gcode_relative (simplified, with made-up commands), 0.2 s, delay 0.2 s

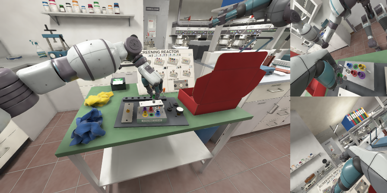R 650 -363 452, 78 57 -26, 62 -74 24, 119, tips 21 -14 152, 30 130 154, 6 130 155. L 692 -149 129, 11 -21 -97, 81 59 -4, 2, tips 21 -41 153, 24 -73 155, 9 -55 79. Camera 265 -17 403, 83 -16 -54, -19 -98 0

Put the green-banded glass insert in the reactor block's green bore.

T1 G91 G1 X0.1 Y0.2 Z0.0
T2 G91 G1 X-13.7 Y7.2 Z-13.6 A0.0 B0.0 C0.0 S0.0
